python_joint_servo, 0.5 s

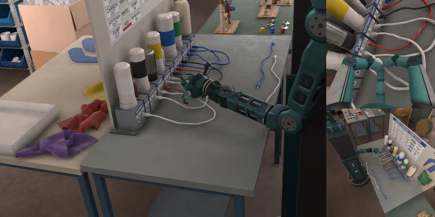R joints 113 8 90 -108 -6 -85, -181 -515 67, -52 -69 -50, 10 53 -84, 7, tips 0 -6 129, 13 8 136, -12 7 136. Torso joints 662. Base. Camera 1211 -18 850, -79 -35 -50, -33 94 -12
arm.servo_j([1.968, 0.133, 1.568, -1.881, -0.099, -1.483])
arm.gripper.move(0.007)
arm.move_thumb(0.000, -0.006, 0.129)
arm.move_index(0.013, 0.008, 0.136)
arm.move_middle(-0.012, 0.007, 0.136)
torso.move(0.662)
base.move(0.000, 0.000, 0.000)

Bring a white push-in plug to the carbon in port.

arm.servo_j([1.945, 0.245, 1.545, -2.369, 0.392, -1.210])
arm.gripper.move(0.000)
arm.move_thumb(0.000, -0.006, 0.130)
arm.move_index(0.000, 0.000, 0.125)
arm.move_middle(0.001, -0.001, 0.125)
